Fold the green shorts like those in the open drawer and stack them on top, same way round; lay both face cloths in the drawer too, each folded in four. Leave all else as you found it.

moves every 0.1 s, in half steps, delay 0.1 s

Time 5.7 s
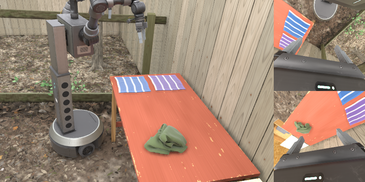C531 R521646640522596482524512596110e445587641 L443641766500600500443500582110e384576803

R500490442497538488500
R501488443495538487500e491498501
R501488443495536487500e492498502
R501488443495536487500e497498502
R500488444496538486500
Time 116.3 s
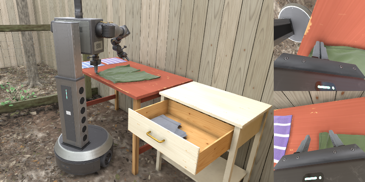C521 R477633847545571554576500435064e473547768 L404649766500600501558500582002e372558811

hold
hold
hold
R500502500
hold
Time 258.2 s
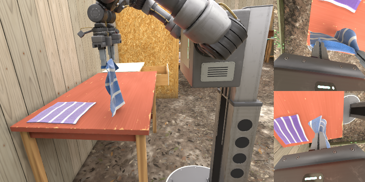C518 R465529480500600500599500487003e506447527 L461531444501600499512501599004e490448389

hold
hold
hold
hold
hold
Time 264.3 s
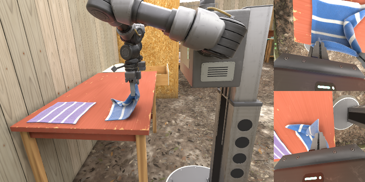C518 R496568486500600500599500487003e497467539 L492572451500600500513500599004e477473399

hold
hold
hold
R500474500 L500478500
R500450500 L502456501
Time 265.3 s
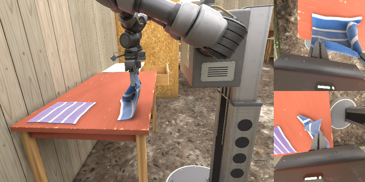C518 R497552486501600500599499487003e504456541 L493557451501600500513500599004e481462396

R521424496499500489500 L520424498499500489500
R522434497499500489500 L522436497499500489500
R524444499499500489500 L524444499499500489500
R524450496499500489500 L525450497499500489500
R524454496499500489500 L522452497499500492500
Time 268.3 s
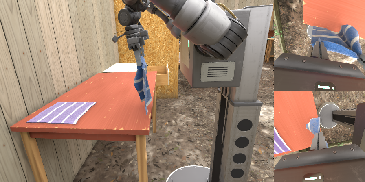C518 R507528485517598498598483488003e516444546 L502534449517599498512500599004e488450388

hold
hold
hold
hold
hold
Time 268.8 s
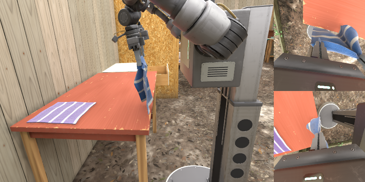C518 R507528485517598498598483488003e516444546 L502534449517599498512500599004e488450388

hold
hold
hold
hold
hold
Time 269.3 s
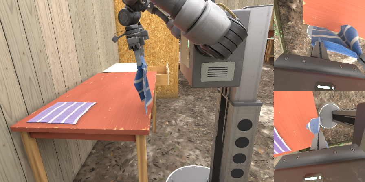C518 R507528485517598498598483488003e516444546 L502534449517599498512500599004e488450388

hold
hold
hold
hold
hold
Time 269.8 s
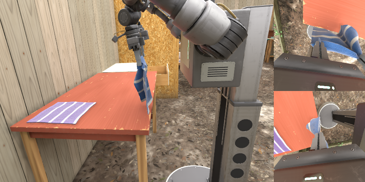C518 R507528485517598498598483488003e516444546 L502534449517599498512500599004e488450388

hold
hold
hold
hold
hold
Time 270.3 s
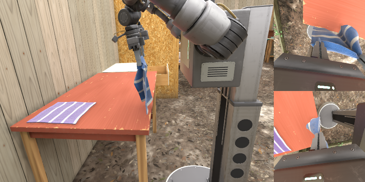C518 R507528485517598498598483488003e516444546 L502534449517599498512500599004e488450388

hold
hold
hold
hold
hold
R493524499500500503500e492506497 L494522501500500503500
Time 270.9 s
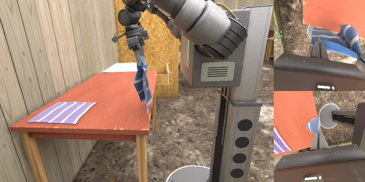C518 R507528485517598498598483488003e516444546 L502534449517599498512500599004e488450388

R484546498499500507500 L483546499501500508500
R468556492501500511500 L468556492501500511500e486520504
R454550487502500514500 L453548486502500514500
R447540484502500514500 L447538484502500514500
R448532485502500514500 L448532485502500514500
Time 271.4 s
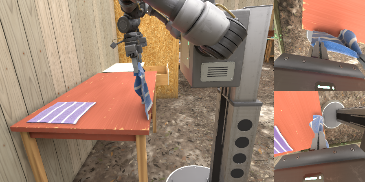C518 R501538484511599499599489488003e511447542 L497543448510599498513500599004e486453389

R447526486502500514500 L447528486502500514500
R447528489502500514500 L446528488503500512500
R439534493 L441534491
R432542495e472530481 L434542497
R427548499e470534479 L430548498
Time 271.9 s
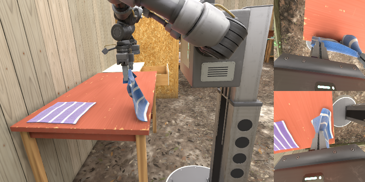C518 R488546480501600500599499488003e504452536 L483551445501600500513500599004e483458387

R429550500 L429548500499500502500
R438546502 L438546502
R446542504 L445542505
R451540507 L451542507
R451540507 L451540507502500501500
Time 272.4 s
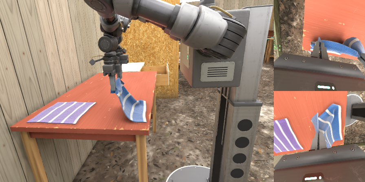C518 R472557481501600500599499488003e497462531 L467563445501600499513500599004e478468390

R449542506 L449542506
R453540504 L452540506e492526519
R469526504 L469526504e498514516
Le499504507
hold
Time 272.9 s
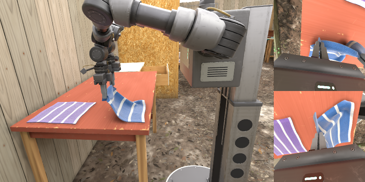C518 R460567482501600500599499488003e493470528 L456572447501600500513500599004e476475394

hold
hold
hold
hold
hold
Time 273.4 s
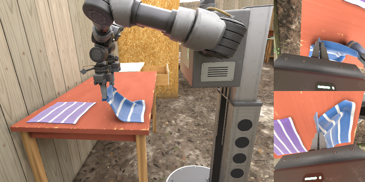C518 R460567482501600500599499488003e493470528 L456572447500600500513500599004e476475394

hold
hold
hold
R479524501500502503500 L479524501
R458548505 L456546504
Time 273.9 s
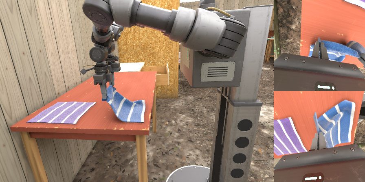C518 R460567482501600500599499488003e493470528 L456572447500600500513500599004e476475394

R444566507 L442562506
R441566507e479548471 L441562507
R448566505 L448558505
R452562506 L453554504500500503500
R455564505e482570481 L455550505
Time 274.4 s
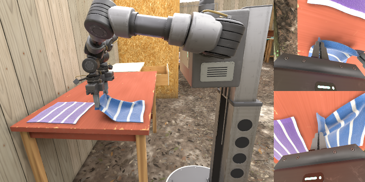C518 R448581483500600500599500487003e488481522 L444585448501600500513500599004e474487401

R454564507e485572480 L455552508e498560532
R465554506e490564484 L462540506e499556527
R472540503e493550487 L475530503e502544520
R482532501 L483518502e502530514
R483530502502500501527 L487518500e503530512
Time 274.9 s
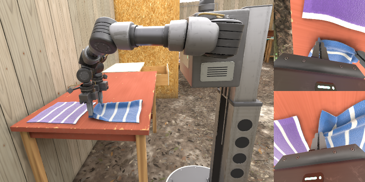C518 R439595485500600500599500487003e484496517 L434596449500600500513500599004e474499408

R489518501 L490510503
R494510501
hold
hold
hold
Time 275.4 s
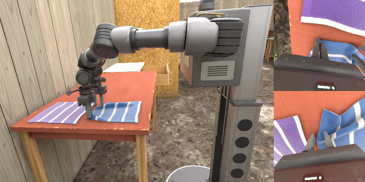C518 R436599485500600500599500487030e484500515 L432599450500600500513500599004e474503410

R500498500500500500508
R500496500
R500488503
R506464515 L500500500
R512444533
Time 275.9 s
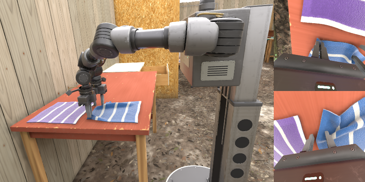C518 R436598485500600500599500487038e484500515 L432599450500600500513500599004e474503410

R519450550
R521472557
R515492542
hold
hold
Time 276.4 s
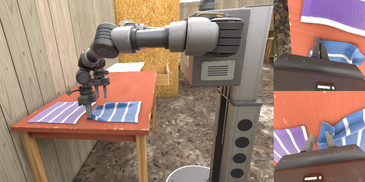C518 R440589496499600500599501487038e486492527 L432599450500600500513500599004e474503410

R500498497500500500500
hold
R502500501
R503502500500492500503
R502502497500476500500
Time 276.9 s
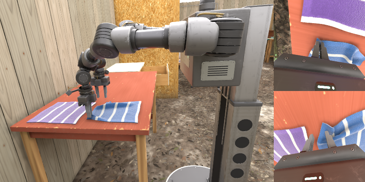C518 R440589496499600500599501487038e486492528 L432599450500600500513500599004e474503410

R504502495500464500500
R505502494500460500500
R505504494500460500500e500504497
R504504495500460500500e500506500
R504504495500460500500
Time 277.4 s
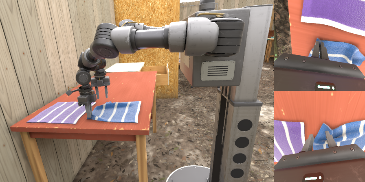C518 R441590495499600500599501514041e486491527 L432599450500600500513500599004e474503410

R504502495500460500500
R507502495500460500500
R505502494500460500500e500502500
R504502495500460500500e498508499
R504504495501460498500
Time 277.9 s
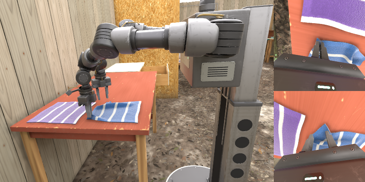C518 R442591493499600500588501547041e486491527 L432599450500600500513500599004e474504410

R504504495500460500500
R505504494500460500500e498506499
R505502494500460500500e499508502
R504502495500460500500
R505518497500468500500
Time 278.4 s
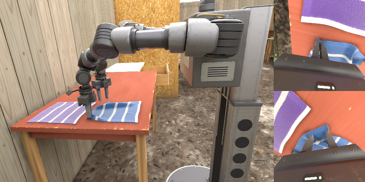C518 R443592492500600500567500574041e486492527 L432598450500600500513500599004e474503410

R507542498500482500500
R506554499
R503544500
R500526500
R500510500500500500497
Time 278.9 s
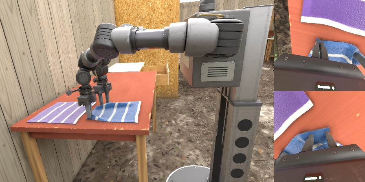C518 R444600492500600500556500583041e485498526 L432599450500600500513500599004e474504410

R500506500500500500509
hold
hold
R500506500500500500493
hold
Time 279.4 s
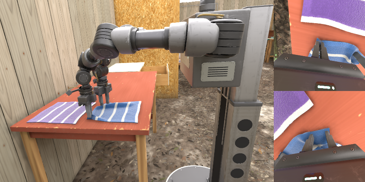C518 R444601492500600500556500583040e485498525 L432598450500600500513500599004e474504410

hold
hold
hold
hold
R502506501500502500494
hold
